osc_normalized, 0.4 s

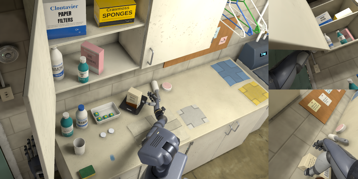R 362 -772 168, 99 -10 6, -10 -99 3, 84, tips 15 -3 124, 21 97 126, 4 96 126, -12 96 121, -27 97 106. L 609 122 514, 47 -75 -47, -47 25 -85, 30, tips 56 -104 74, 27 -144 97, 5 -153 102, -18 -145 97, -40 -122 85. Camera 30 668 1793, 20 -66 -73, -91 -40 11

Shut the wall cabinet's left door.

[-0.160, 0.022, 0.047, 0.000, 0.000, 0.000, -0.76, 0.000, 0.000, 0.000, 0.000, 0.000, 0.000, 0.000, 0.000, 0.000, 0.000, 0.000, 0.000, 0.000, 0.000, 0.000, -0.320, -0.171, 0.002, 0.132, -0.217, -0.117, 0.40, -0.013, -0.007, 0.001, 0.000, 0.000, 0.000, 0.000, 0.000, 0.000, 0.000, 0.000, 0.000, 0.000, 0.000, 0.000]
